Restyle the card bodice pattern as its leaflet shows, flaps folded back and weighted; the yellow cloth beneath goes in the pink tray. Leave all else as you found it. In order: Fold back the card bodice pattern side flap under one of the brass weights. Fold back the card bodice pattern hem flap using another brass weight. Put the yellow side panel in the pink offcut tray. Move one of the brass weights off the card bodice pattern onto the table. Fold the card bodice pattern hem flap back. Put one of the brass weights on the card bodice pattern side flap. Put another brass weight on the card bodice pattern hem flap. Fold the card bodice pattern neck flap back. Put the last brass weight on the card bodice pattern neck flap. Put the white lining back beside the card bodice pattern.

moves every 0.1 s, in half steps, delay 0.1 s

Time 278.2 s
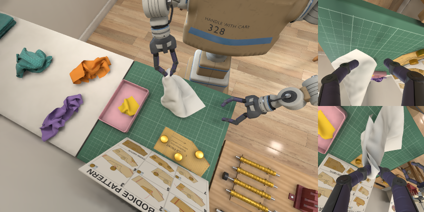C569 R500626333512589457597500526000t500495647i500510648e449563396 L562664303434574507490500401050t500534646i500467647e661597311

R542450472484486494500
R544452473484486494500
R544456473485488496500
R539462476487490494500
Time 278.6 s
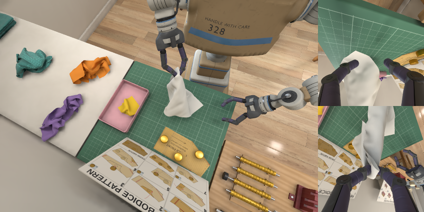C569 R510615326521583448593500536000t500495647i500510648e453559395 L562664303434574507490500401050t500534646i500467647e661597311

R533468480489490495500
R518480491493494497500
R508492497
hold
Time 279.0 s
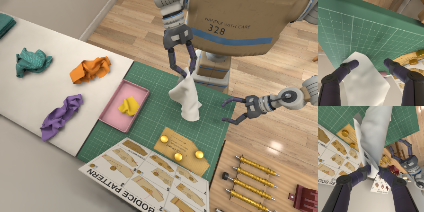C569 R515610322525579444591500541000t500495647i500510648e454558393 L562664303434574507490500401050t500534646i500467647e661597311

hold
hold
hold
R499496503
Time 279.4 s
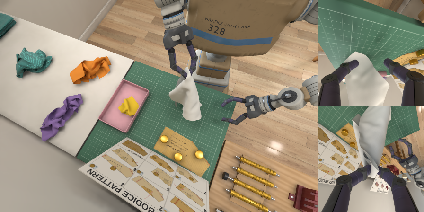C569 R515610322525579444591500541000t500495647i500510648e454558393 L562664303434574507490500401050t500534646i500467647e661597311

hold
R499498503
hold
hold
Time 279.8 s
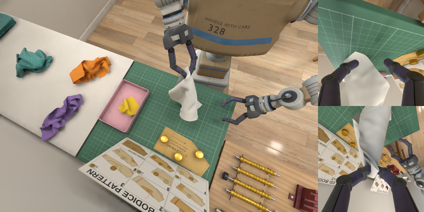C569 R515610322525579444591500541000t500495647i500510648e454558393 L562664303434574507490500401050t500534646i500467647e661597311

hold
hold
hold
hold
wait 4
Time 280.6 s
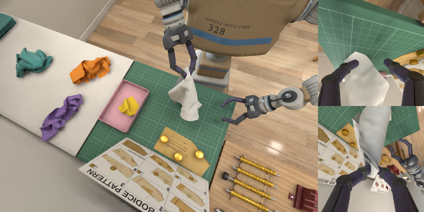C569 R515610322525579444591500541000t500495647i500510648e454558393 L562664303434574507490500401050t500534646i500467647e661597311

hold
hold
hold
hold
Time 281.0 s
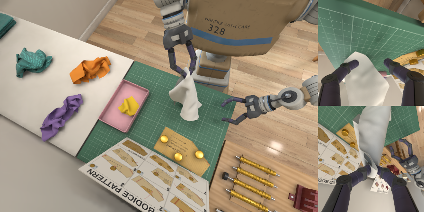C569 R515610322525579444591500541000t500495647i500510648e454558393 L562664303434574507490500401050t500534646i500467647e661597311

hold
hold
hold
hold
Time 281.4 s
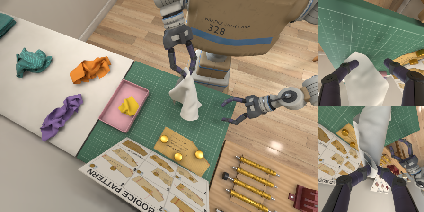C569 R515610322525579444591500541000t500495647i500510648e454558393 L562664303434574507490500401050t500534646i500467647e661597311

hold
hold
hold
hold
hold
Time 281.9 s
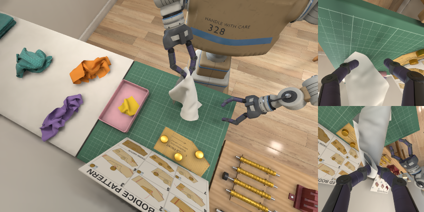C569 R515610322525579444591500541000t500495647i500510648e454558393 L562664303434574507490500401050t500534646i500467647e661597311

hold
hold
hold
hold
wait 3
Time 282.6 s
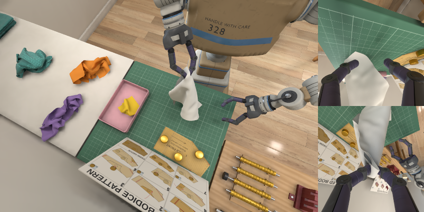C569 R515610322525579444591500541000t500495647i500510648e454558393 L562664303434574507490500401050t500534646i500467647e661597311

hold
hold
hold
hold
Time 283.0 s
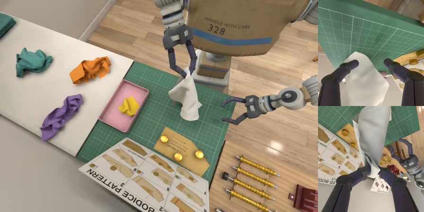C569 R515610322525579444591500541000t500495647i500510648e454558393 L562664303434574507490500401050t500534646i500467647e661597311

hold
hold
hold
hold
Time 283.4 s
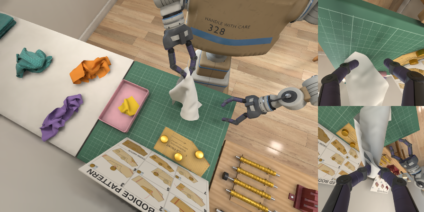C569 R515610322525579444591500541000t500495647i500510648e454558393 L562664303434574507490500401050t500534646i500467647e661597311

hold
hold
hold
hold
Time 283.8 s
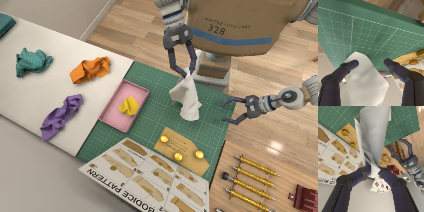C569 R515610322525579444591500541000t500495647i500510648e454558393 L562664303434574507490500401050t500534646i500467647e661597311

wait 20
R503482498504512492500
R504466495510524486500
R504458492513530484500
R506458491515530483500
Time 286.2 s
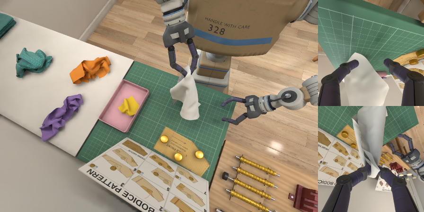C569 R515605320524580446596490528000t500495647i500510648e456556393 L562664303434574507490500401050t500534646i500467647e661597311

R508460490515530483500
R509462489514532481500
R508472490512532482500
R507482493510532483500e520488491
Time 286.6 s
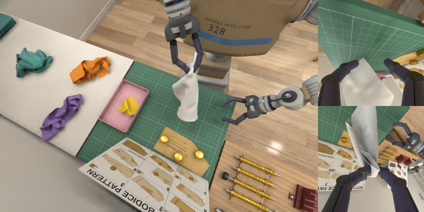C569 R517598318523583449597477507000t500495647i500510648e461552391 L562664303434574507490500401050t500534646i500467647e661597311

R507490496510532483500e517492493
R505492497509532482500e512496492
R503492498509532482500
R504494499509532482500
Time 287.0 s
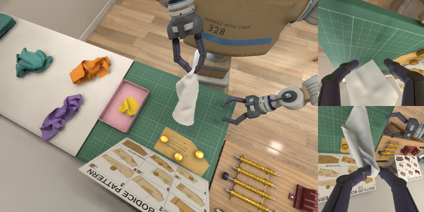C569 R518597317522584450592465483000t500495647i500510648e464551390 L562664303434574507490500401050t500534646i500467647e661598311

R506494498509532482500
R505494497510532483500
R505494497510532483500
R505494497509532482500
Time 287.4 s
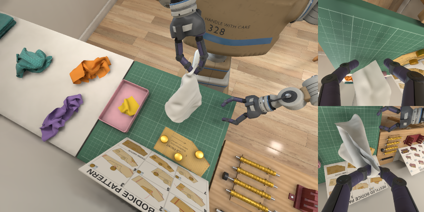C569 R518596316521585451581457460000t500495647i500510648e466550388 L562664303434574507490500401050t500534646i500467647e661597311

R506496498508532483500
R505496497509532484500
R505496497510532483500e514492496
R505496497509532482500
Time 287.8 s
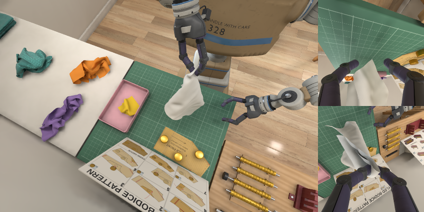C569 R519595315521586452563451440000t500495647i500510648e468550385 L562664303434574507490500401050t500534646i500467647e661597311

R504494499509534482500e512492499
R504496499509532482500
R505494497509532482500
R505496497509530484500
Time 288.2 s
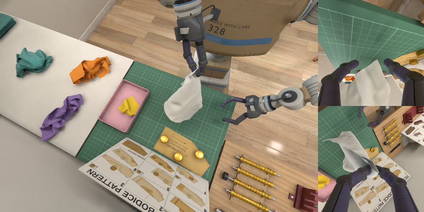C569 R520595314521586454540449424000t500495647i500510648e470548386 L562664303434574507490500401050t500534646i500467647e661597311

R504498499506520491500
R501498502502508496500
hold
hold
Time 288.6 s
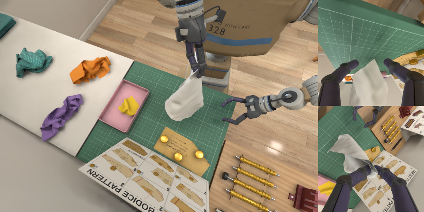C569 R521595313521587454528450418000t500495647i500510648e471549384 L562664303434574507490500401050t500534646i500467647e661597311

hold
hold
hold
hold
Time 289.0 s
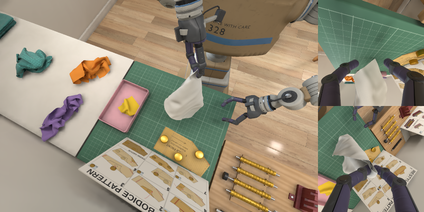C569 R521595313521587454528450418000t500495647i500510648e471549384 L562664303434574507490500401050t500534646i500467647e661597311

hold
hold
hold
hold
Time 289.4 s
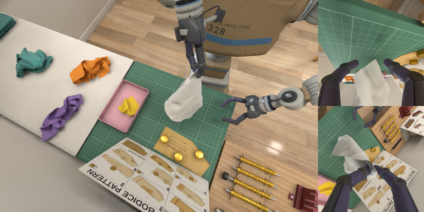C569 R521595313521587454528450418000t500495647i500510648e471549384 L562664303434574507490500401050t500534646i500467647e661597311

hold
hold
hold
hold
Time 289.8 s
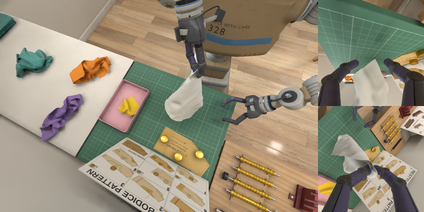C569 R521595313521587454528450418000t500495647i500510648e471549384 L562664303434574507490500401050t500534646i500467647e661597311

hold
hold
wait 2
R497486507498492504500
R494476509497482509500
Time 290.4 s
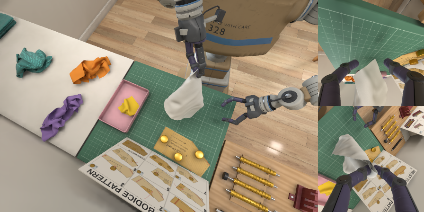C569 R521595313521587454528450418000t500495647i500510648e471549384 L562664303434574507490500401050t500534646i500467647e661597311

R493474512495478511500
R494478509495478511500
R497484507493474514500
R499492503492466520500
